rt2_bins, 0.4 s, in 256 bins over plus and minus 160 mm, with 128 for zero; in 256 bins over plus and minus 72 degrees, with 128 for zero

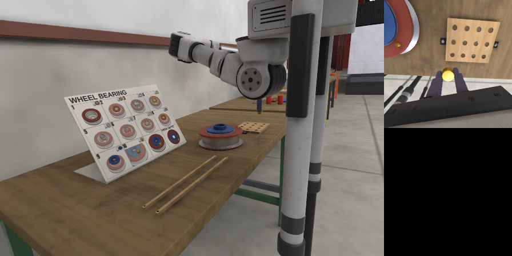R 375 -395 125, 1 -2 -100, 29 -96 2, 26. Base. Camera 37 624 324, 56 -79 -25, -82 -56 -7

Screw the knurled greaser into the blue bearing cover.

0 153 196 127 128 128 128 254 128 128 128
